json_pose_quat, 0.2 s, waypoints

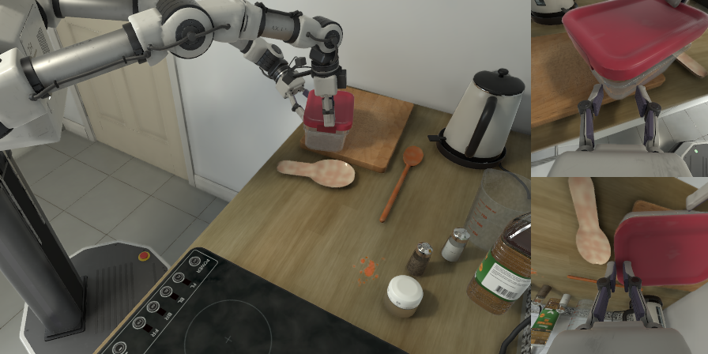R 778 -169 1037, 15 -9 -98, 47 88 -1, 11. L 799 -8 951, 37 -80 -47, -91 -42 0, 53. Camera 385 -929 1609, 21 70 -68, 96 -28 0
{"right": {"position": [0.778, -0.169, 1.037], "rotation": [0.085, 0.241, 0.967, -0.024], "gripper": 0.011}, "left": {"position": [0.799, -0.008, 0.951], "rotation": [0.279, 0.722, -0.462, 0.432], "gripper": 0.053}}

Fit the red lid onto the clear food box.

{"right": {"position": [0.777, -0.172, 1.032], "rotation": [0.077, 0.247, 0.966, 0.002], "gripper": 0.000}, "left": {"position": [0.799, -0.007, 0.951]}}
